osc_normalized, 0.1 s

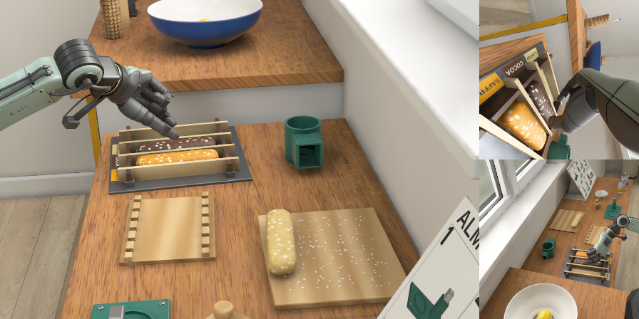R 560 103 873, 69 -8 -72, 12 99 0, 26, tips 20 25 149, 20 88 150, 8 53 89, -14 48 79. Camera 384 -1215 1433, 21 88 -44, 97 -25 -4

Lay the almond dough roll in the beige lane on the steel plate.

[0.014, -0.043, 0.031, 0.000, 0.016, -0.046, 0.43, 0.000, 0.000, 0.000, 0.000, 0.000, 0.000, 0.000, 0.000, 0.000, 0.000, 0.000, 0.000]
